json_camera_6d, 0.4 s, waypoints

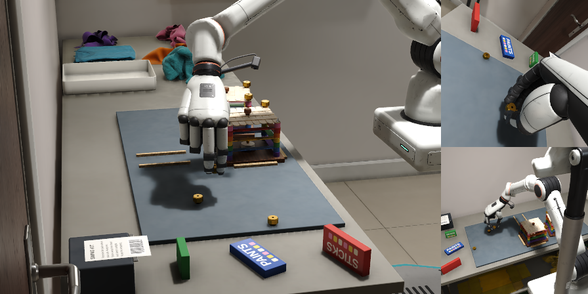R -13 36 1648, -2 94 35, -1 35 -94, 11, tips 21 49 176, 34 81 179, 8 82 178, -14 57 90, -30 56 81. Base. Camera 711, 0 -93 -36
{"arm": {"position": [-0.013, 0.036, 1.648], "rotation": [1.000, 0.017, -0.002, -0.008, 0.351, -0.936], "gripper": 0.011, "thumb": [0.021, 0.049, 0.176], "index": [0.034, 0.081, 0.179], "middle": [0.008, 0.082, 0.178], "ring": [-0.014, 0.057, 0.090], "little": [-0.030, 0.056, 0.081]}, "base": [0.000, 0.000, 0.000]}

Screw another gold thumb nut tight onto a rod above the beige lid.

{"arm": {"position": [0.007, -0.047, 1.732], "rotation": [0.926, -0.137, 0.351, 0.377, 0.329, -0.866], "gripper": 0.000, "thumb": [0.023, 0.066, 0.171], "index": [0.032, 0.071, 0.175], "middle": [0.008, 0.074, 0.174], "ring": [-0.014, 0.058, 0.083], "little": [-0.030, 0.058, 0.076]}, "base": [0.000, 0.000, 0.000]}
